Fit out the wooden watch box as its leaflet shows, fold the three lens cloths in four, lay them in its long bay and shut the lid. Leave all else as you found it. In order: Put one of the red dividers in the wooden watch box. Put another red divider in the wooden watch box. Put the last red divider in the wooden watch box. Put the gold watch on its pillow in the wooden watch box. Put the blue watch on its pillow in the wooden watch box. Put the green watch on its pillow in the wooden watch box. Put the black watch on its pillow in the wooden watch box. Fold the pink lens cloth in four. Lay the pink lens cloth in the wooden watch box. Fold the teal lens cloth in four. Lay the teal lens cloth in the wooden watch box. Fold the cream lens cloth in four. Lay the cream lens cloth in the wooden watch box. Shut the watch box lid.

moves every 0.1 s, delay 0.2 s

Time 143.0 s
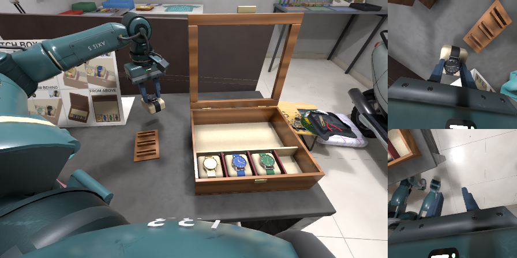C544 R605560274500600500600500496045e630524206 L462581369500600501424500435037e405537323 E532545

L511493471500483500500
L511493472500483500500
L512493472499483500500
L512494471499483500500
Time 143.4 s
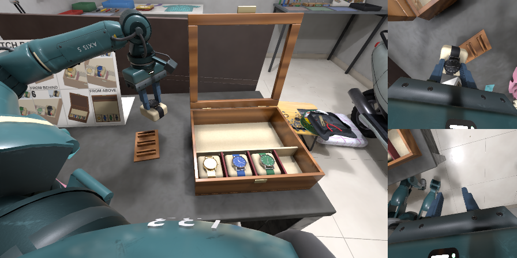C544 R605560274500600500600500496045e630524206 L467577356500600501443500418037e402537320 E532545

L512495472500483500500
L513495473500483500500
L514495475499483500500
L518495479499483499500
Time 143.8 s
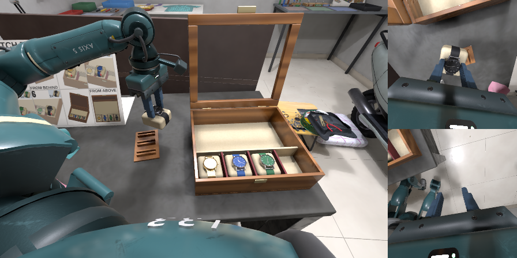C544 R605560274500600500600500496045e630524206 L472575344500600501465500406037e402536321 E532545

L522497483500483499500e515495511
L525498486500483500500
L526498488499483500500
L527499489499483500500
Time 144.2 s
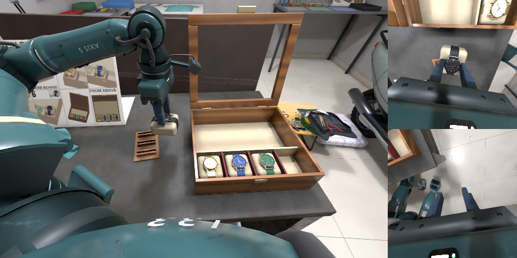C544 R605559274500600500600500496045e630524206 L480573335500600500490500401037e407535324 E532545

L527499490500483500500
L527499490500483500500
L527498490500483500500
L527499489500483499500
